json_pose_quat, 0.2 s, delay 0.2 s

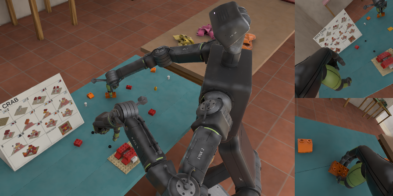R 632 -285 24, -1 -1 -100, 42 -91 1, 29, tips 14 21 125, 24 65 126, 6 66 126, -10 40 66, -21 39 59. L 401 288 335, 0 0 -100, -90 44 0, 22, tips 15 -21 124, 15 -73 125, 6 -44 74, -10 -40 66, -22 -40 59. Base. Camera 93 977 1164, 18 -74 -65, -96 -27 4
{"right": {"position": [0.632, -0.285, 0.024], "rotation": [0.004, 0.977, 0.213, -0.004], "gripper": 0.029, "thumb": [0.014, 0.021, 0.125], "index": [0.024, 0.065, 0.126], "middle": [0.006, 0.066, 0.126], "ring": [-0.010, 0.040, 0.066], "little": [-0.021, 0.039, 0.059]}, "left": {"position": [0.401, 0.288, 0.335], "rotation": [0.002, 0.530, -0.848, 0.001], "gripper": 0.022, "thumb": [0.015, -0.021, 0.124], "index": [0.015, -0.073, 0.125], "middle": [0.006, -0.044, 0.074], "ring": [-0.010, -0.040, 0.066], "little": [-0.022, -0.040, 0.059]}, "base": [0.000, 0.000, 0.000]}

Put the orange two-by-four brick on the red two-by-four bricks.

{"right": {"position": [0.627, -0.276, 0.027], "rotation": [0.003, 0.974, 0.226, -0.002], "gripper": 0.011, "thumb": [0.018, 0.055, 0.113], "index": [0.022, 0.050, 0.120], "middle": [0.005, 0.053, 0.119], "ring": [-0.010, 0.040, 0.063], "little": [-0.021, 0.039, 0.056]}, "left": {"rotation": [0.002, 0.530, -0.848, 0.000], "gripper": 0.023, "middle": [0.006, -0.044, 0.075], "little": [-0.021, -0.040, 0.059]}}
